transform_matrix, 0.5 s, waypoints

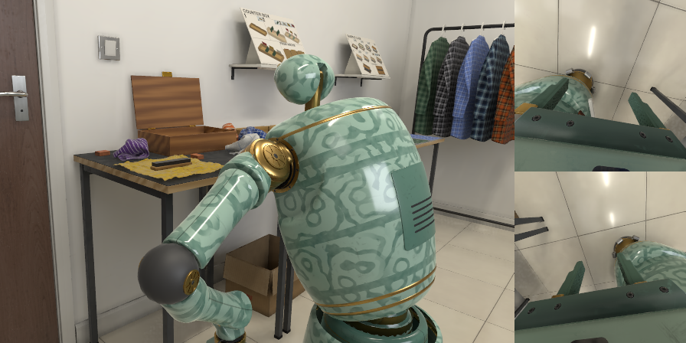R 232 -320 467, 0 1 -100, -100 -1 0, 60. L 185 315 402, -1 0 -100, 100 0 -1, 110. Base. Camera -356 868 1094, 64 -73 -22, -75 -67 4
right matrix: 0.011 -1.000 -0.004 0.232 -1.000 -0.011 0.014 -0.320 -0.014 0.003 -1.000 0.467; gripper: 0.060
left matrix: 0.002 1.000 -0.010 0.185 1.000 -0.002 -0.003 0.315 -0.003 -0.010 -1.000 0.402; gripper: 0.110
base: 0.000 0.000 0.000

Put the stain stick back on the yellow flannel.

right matrix: 0.011 -1.000 -0.004 0.232 -1.000 -0.011 0.014 -0.320 -0.014 0.004 -1.000 0.466
left matrix: -0.150 0.968 -0.200 0.193 0.988 0.142 -0.053 0.269 -0.023 -0.206 -0.978 0.374; gripper: 0.045
